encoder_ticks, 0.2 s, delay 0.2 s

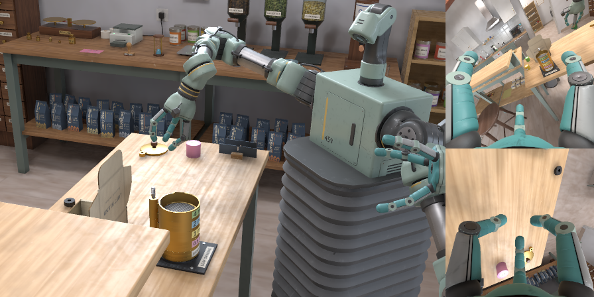R joints 118 60 -109 124 -131 98 -82, 486 -320 176, 41 -12 -90, 37 -88 29, 44, tips 0 -33 147, 25 15 146, -24 14 146. L joints 18 44 77 144 -101 120 -120, 268 338 345, 80 -60 -7, -60 -80 -4, 142, tips 0 82 147, 71 -41 147, -71 -41 147. Torso joints 351. Base. Camera 1004 1058 801, -42 -81 -40, -90 44 4
3385,2736,803,3463,552,3163,1115,44,0,-33,147,25,15,146,-24,14,146,2257,2549,2922,3684,895,3411,681,142,0,82,147,71,-41,147,-71,-41,147,351,0,0,2048

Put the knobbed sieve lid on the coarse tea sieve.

3383,2947,781,3369,585,3149,957,46,0,-31,147,27,16,147,-26,16,147,2257,2549,2920,3684,893,3410,680,142,0,82,147,71,-41,147,-71,-41,147,351,0,0,2048
